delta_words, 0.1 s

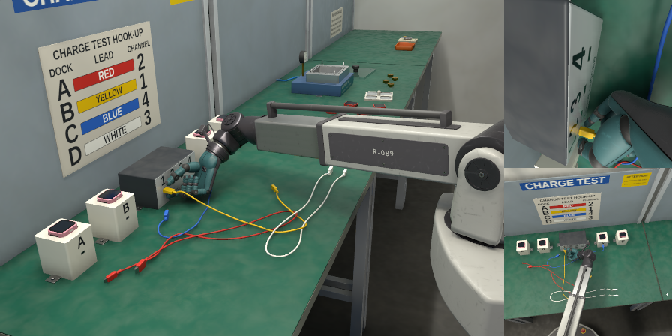R -221 542 1147, -80 0 -60, -1 100 2, 2, tips 14 35 120, 16 71 123, 7 33 74, -8 29 69, -17 31 59. Base. Camera 590, -1 40 92, 100 3 0

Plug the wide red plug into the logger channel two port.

R right 0 open 9t501493502i500501500m500502509r500501502l500500505 B500500500
